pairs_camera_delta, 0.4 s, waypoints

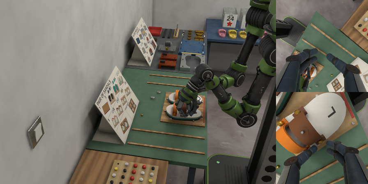R 273 124 1724, 0 83 55, 74 37 -56, 23, tips 0 -21 145, 12 20 146, -12 19 147. L 250 107 1468, 0 83 56, -94 18 -27, 23, tips 0 20 145, 12 -19 147, -12 -19 146. Base. Camera 1139, 0 -83 -56

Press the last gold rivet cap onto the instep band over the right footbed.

R: position x=+2 y=-36 z=-19 rotation rx=+0.0 ry=+0.8 rz=+0.5 grip=-1 thumb thumb_x=+0 thumb_y=+1 thumb_z=+0 index index_x=+0 index_y=-1 index_z=+0 middle middle_x=+0 middle_y=+0 middle_z=+0 | L: position x=+0 y=+0 z=+0 thumb thumb_x=+0 thumb_y=+0 thumb_z=+0 index index_x=+0 index_y=+0 index_z=+0 middle middle_x=+0 middle_y=+0 middle_z=+0 | base forward=+0 left=+0 turn_left=+0.0
